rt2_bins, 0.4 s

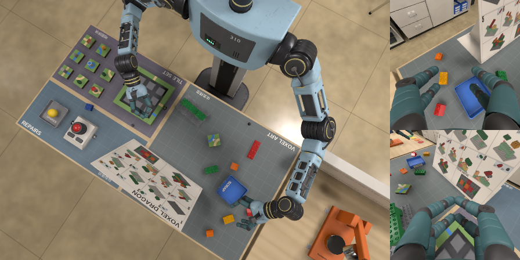R 453 -171 166, 55 59 -59, 73 -68 0, 0, tips 19 -7 130, 19 7 130, -19 6 130, -19 -7 130. L 598 385 158, 54 -46 -70, -64 -77 0, 58, tips 19 37 131, 19 -37 131, -19 -37 131, -19 37 131. Base. Camera 519 135 1115, -13 -9 -99, -52 85 -1

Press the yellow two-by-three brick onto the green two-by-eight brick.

0 125 128 129 128 127 128 254 128 128 128 128 128 128 128 128 128 128 128 128 125 128 130 128 127 128 122 128 128 128 128 128 128 128 128 128 128 128 128 145 128 128
